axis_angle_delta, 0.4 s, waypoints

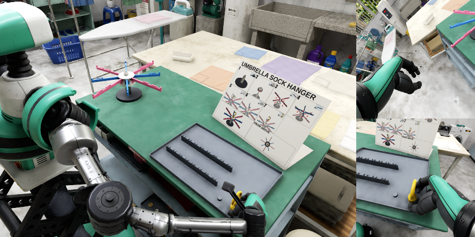R 292 -669 874, 11 49 -86, 98 -20 1, 39, tips 15 20 124, 24 74 125, 6 73 125, -10 40 66, -22 39 60. L 395 561 1132, 1 0 -100, -100 0 -1, 18, tips 15 -30 125, 24 -63 125, 6 -63 125, -10 -40 66, -21 -39 60. Base. Camera -176 -811 1578, 61 50 -61, 63 -77 0

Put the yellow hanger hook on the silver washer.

right position: 0.1 0.2 -0.3; rotation: -0.45 -0.74 -0.50 0.1; gripper: 3.6; thumb: 0.0 0.2 0.0; index: 0.0 -0.3 0.0; middle: 0.0 -0.2 0.0; ring: -0.1 0.0 0.0; little: 0.0 0.0 0.0
left position: 0.0 0.0 0.0; gripper: 1.8; thumb: 0.0 0.0 0.0; middle: 0.0 0.0 0.0; ring: 0.0 0.0 0.0; little: 0.0 0.0 0.0
base: 0.0 0.0 0.0
